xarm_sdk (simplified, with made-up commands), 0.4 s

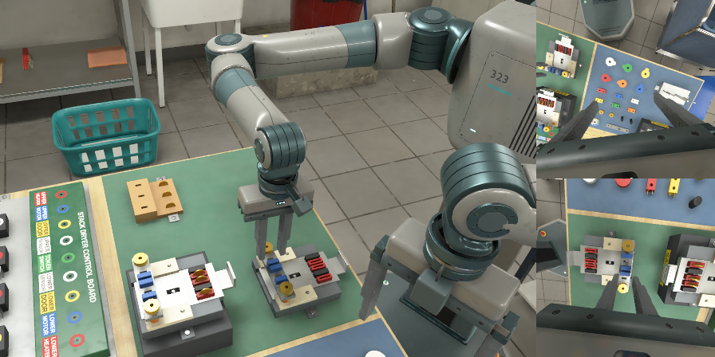R 565 -238 98, 0 0 -100, 88 -48 0, 32. L 683 93 294, 0 0 -100, 0 100 0, 128. Base. Camera 1069 154 845, -58 -48 -66, -67 74 5
right.set_servo_cartesian([565.2, -238.3, 98.0, 179.9, -0.1, 61.2])
right.set_gripper_position(211)
left.set_servo_cartesian([682.7, 92.8, 293.7, 179.9, -0.2, -179.9])
left.set_gripper_position(850)
base.move(0.0, 0.0, 0.0)

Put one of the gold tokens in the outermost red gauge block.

right.set_servo_cartesian([569.0, -350.6, 102.6, 180.0, -0.2, 29.1])
left.set_servo_cartesian([682.2, 92.3, 294.1, 179.9, -0.1, -179.9])
base.move(0.1, 0.0, 0.0)
